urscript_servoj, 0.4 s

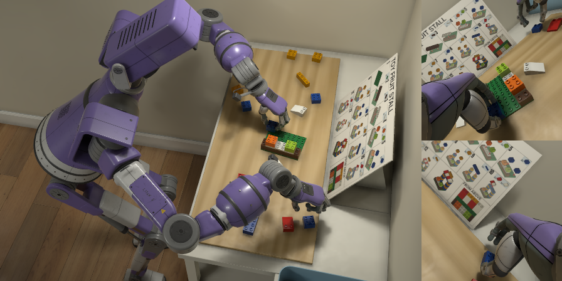R joints 95 46 -62 94 51 -69 37, 630 -200 68, 0 0 -100, 99 12 0, 46, tips 15 16 124, 24 77 125, 6 77 125, -10 41 66. L joints 93 50 -68 120 47 -74 50, 515 123 54, -2 0 -100, -96 30 2, 25, tips 15 -26 124, 23 -66 125, 6 -66 125, -10 -43 56. Torso joints 353. Base. Camera 507 -1076 1498, -10 61 -79, 99 10 -5
servoj([1.6639, 0.7992, -1.0758, 1.6381, 0.8821, -1.2073, 0.6529]) # right
rq_move(133) # right
set_thumb([0.015, 0.016, 0.124]) # right
set_index([0.024, 0.077, 0.125]) # right
set_middle([0.006, 0.077, 0.125]) # right
set_ring([-0.010, 0.041, 0.066]) # right
servoj([1.6183, 0.8777, -1.1883, 2.0963, 0.8154, -1.2887, 0.8720]) # left
rq_move(187) # left
set_thumb([0.015, -0.026, 0.124]) # left
set_index([0.023, -0.066, 0.125]) # left
set_middle([0.006, -0.066, 0.125]) # left
set_ring([-0.010, -0.043, 0.056]) # left
set_torso([0.353])
set_base([0.000, 0.000, 0.0000])

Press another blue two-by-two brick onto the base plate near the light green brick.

servoj([1.6417, 0.8347, -1.0639, 1.5798, 0.9545, -1.1246, 0.5052]) # right
rq_move(132) # right
set_index([0.024, 0.078, 0.125]) # right
set_middle([0.006, 0.078, 0.125]) # right
servoj([1.6138, 0.8693, -1.1919, 2.0918, 0.8104, -1.2834, 0.8685]) # left
rq_move(227) # left
set_thumb([0.019, -0.060, 0.111]) # left
set_index([0.021, -0.049, 0.120]) # left
set_middle([0.005, -0.050, 0.118]) # left
set_base([0.000, 0.000, -0.0001])
